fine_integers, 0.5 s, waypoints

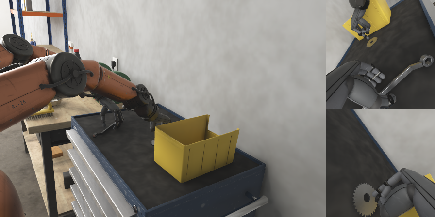R 666 157 33, 11 2 -99, 99 10 11, 0, tips 17 37 68, 14 40 105, 5 37 62, -8 34 56. L 549 358 16, -13 -11 -98, -64 77 0, 37, tips 13 -15 104, 17 -64 105, 3 -65 106, -11 -65 102. Camera 181 -562 455, 53 78 -34, 84 -54 6
66645,15677,3284,20577,22811,1275,0,1743,3714,6750,1445,4006,10457,491,3680,6238,-840,3415,5552,54879,35777,1643,10149,-27968,900,3688,1278,-1471,10402,1736,-6386,10540,291,-6452,10553,-1079,-6499,10175

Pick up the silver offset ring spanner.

66661,15726,3237,20559,22811,1281,0,1739,3720,6749,1428,4005,10485,493,3647,6237,-842,3415,5542,54826,35874,1606,10159,-27969,905,2813,1278,-1871,10502,1736,-5886,10540,291,-5852,10553,-1079,-5999,10175
